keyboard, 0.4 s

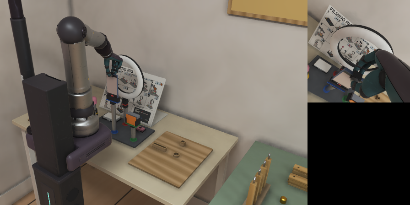R -206 660 1545, -4 100 1, 52 1 86, 19, tips 16 29 124, 24 63 125, 6 63 125, -10 43 56, -22 42 51. Base. Camera 1781, 1 47 88, 100 -2 0

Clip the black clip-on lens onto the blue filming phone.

> a1 f9 x15 thumb -2 -7 5 index 1 5 2 middle -1 3 2
